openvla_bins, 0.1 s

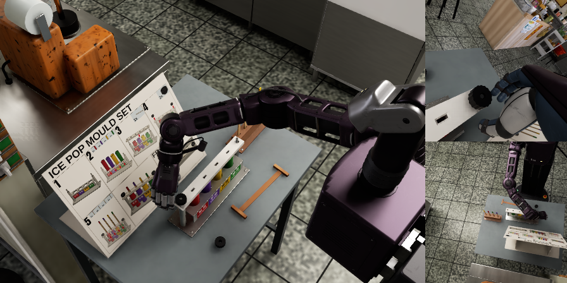R -106 149 1230, 0 61 79, -19 78 -60, 37, tips 13 15 104, 18 65 105, 3 64 105, -11 64 102, -23 66 92. Base. Camera 1220, 1 -60 -80

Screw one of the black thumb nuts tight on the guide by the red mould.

137 127 129 128 128 128 116 128 128 128 128 128 128 128 128 128 128 128 128 128 128 128 128 128 128
